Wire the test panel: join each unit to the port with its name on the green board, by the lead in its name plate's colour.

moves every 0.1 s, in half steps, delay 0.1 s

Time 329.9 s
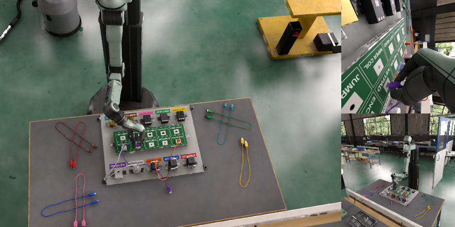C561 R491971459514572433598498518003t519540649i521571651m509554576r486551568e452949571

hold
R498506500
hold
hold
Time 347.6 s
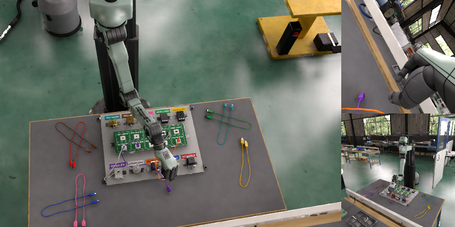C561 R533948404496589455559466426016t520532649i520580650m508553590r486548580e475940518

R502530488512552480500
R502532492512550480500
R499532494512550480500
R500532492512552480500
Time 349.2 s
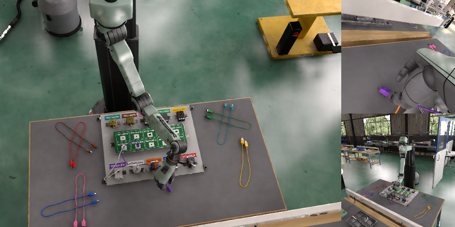C561 R533972400512598488430500429016t520532649i520580650m508553590r486548580e494924501

hold
R502508498500502500500
R505518497
R509530496500504500500
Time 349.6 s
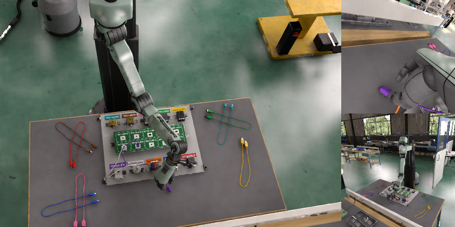C561 R533973400512599488429500429016t520532649i520580650m508553590r486548580e495923501

R511540494498506500500
R509540494498506500500
R507530495500504500500
R502518498
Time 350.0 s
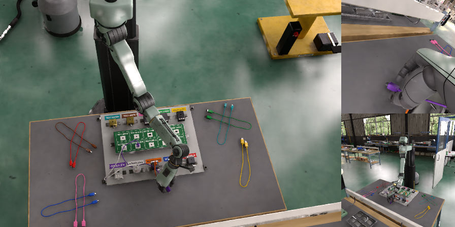C561 R536981398512598487427500432016t520532649i520580650m508553590r486548580e497921499

R500510500
hold
hold
hold
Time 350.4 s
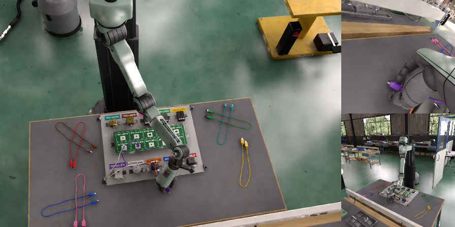C561 R536983398512599487426500432015t520532649i520580650m508553590r486548580e498919498

R500500500t500502500i500497500
Rt500504500i501494500
Rt500504500
Rt500504500i501494500
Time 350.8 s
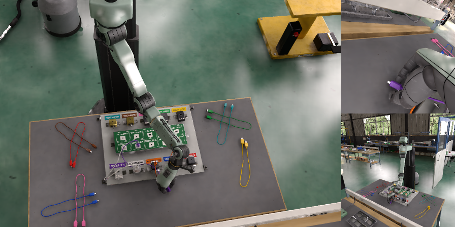C561 R536983398512598487426500432011t520534649i521576650m508553590r486548580e498920498

Rt499504500i500495500
Rt499504500i500494500
Rt500504500i501494500
Rt500502500i500498500
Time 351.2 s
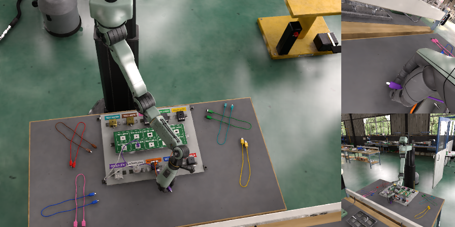C561 R536983398512598487426500432005t519538649i521571651m508553590r486548580e498920498

Rt500504499i501495498m500500498r500500499
Rt500505499i501494498m500500496r500500497
Rr500500496
Rm500500497
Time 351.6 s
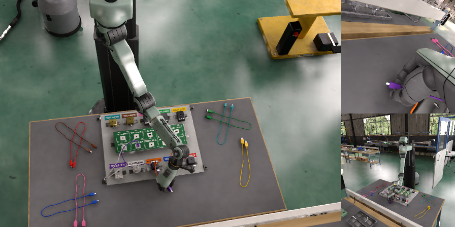C561 R536983398512599487426500432003t519539649i522569650m508553587r486549578e498920498

Rm500500498r500501497
hold
hold
R500502500498496498500
R498502500495490495500
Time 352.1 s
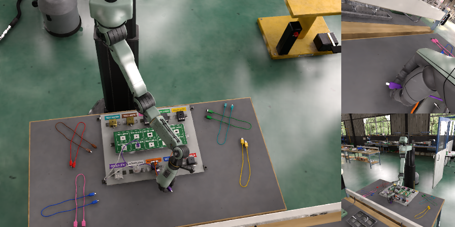C561 R536983398512598487426500432003t519539649i522569650m508553585r486549574e498920498

R496502501491482492500
R495502503488476487500
R493504503487472485500
R494504501487470483500
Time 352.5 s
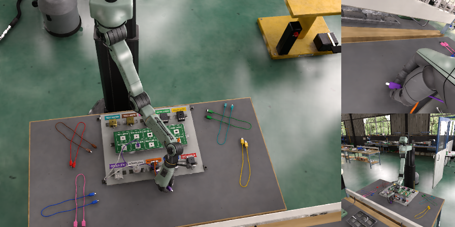C561 R536983398522596483438500422003t520539649i522568650m508553584r486549574e491927504

R494504501490470481500
R494506501490470481500
R492506498490470481500
R492506498492470482500
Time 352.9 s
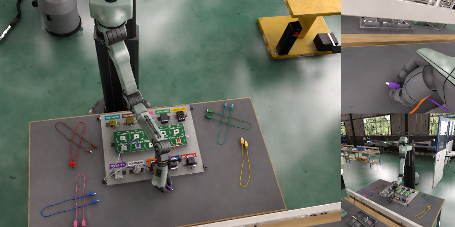C561 R536983398538591482457500410003t520539649i522569650m508553584r486549574e481935512

R494506499492470480500
R494506499494470478500
R495506497496470479500
R495506497496470479500
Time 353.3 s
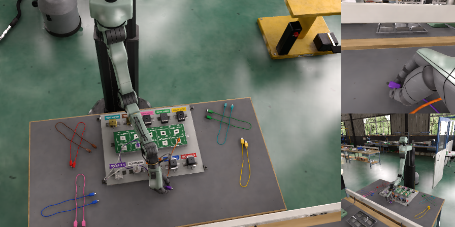C561 R535983398555583489479501402003t521539649i522569650m508553584r486549574e473939514

R495508497496470479500
R495506497498472481500
R495504497499480485500
R497504497498488489500
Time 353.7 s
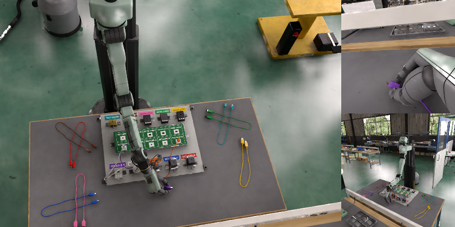C561 R535984398567574500500500400003t521539649i522569650m508553584r486549574e469938511

R498502498499494494500
hold
R500502500
hold
Rt497505499m500500499
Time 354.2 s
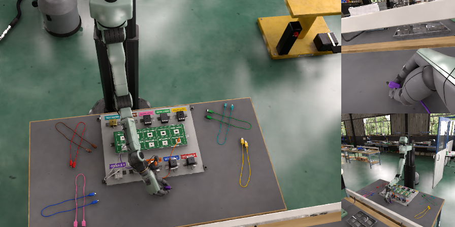C561 R535984398570572503504500400003t521539649i522569650m508553584r486549574e467937509

Rt497509497i501490497
Rt498514496i502485495m500500497r500500498
Rt499517495i503483494m500500496r500501497
Rr500501497
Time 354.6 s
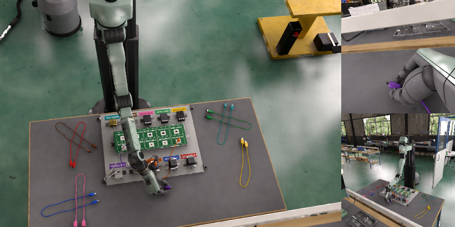C561 R535984398570572503504500400002t521539649i522567650m508553582r486550573e467937509

Rm500500496r500501497
Rr500501497
hold
Rm500501498r500501498
hold
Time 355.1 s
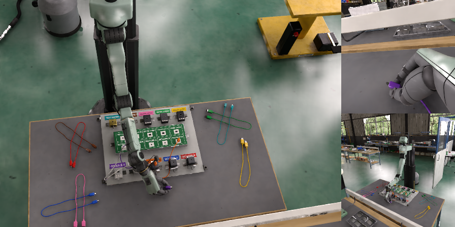C561 R535984398570572503504500400001t521539649i522567650m508553578r486551569e467937509

R500496500
R498488500
R494462501t500514496i502487495m500500499
R485434505t501509497i501491497
